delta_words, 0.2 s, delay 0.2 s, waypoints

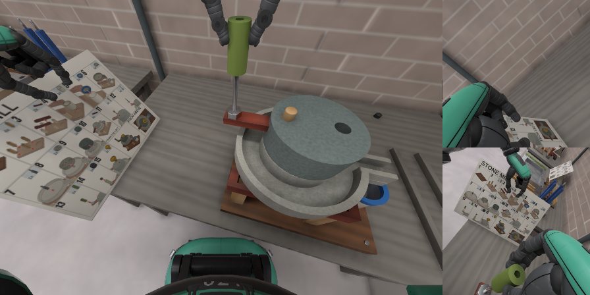R 22 68 221, -2 100 -7, -95 0 32, 19, tips 15 28 124, 25 62 126, 7 62 125, -10 43 56, -22 42 51. L -330 175 267, 11 97 23, -41 26 -88, 13, tips 15 -27 124, 15 -68 125, 7 -43 74, -10 -40 66, -22 -39 59. Base. Head 0 42. Camera 470, 0 82 57, 100 0 0

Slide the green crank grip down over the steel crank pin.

R down 11 tipaway 0 close 15t503520494i497486495m500494498r500500500l500500501 L right 0 tipaway 0 open 1t500500500i500499499m500500500r500500500l500500499 B500500500 E501500
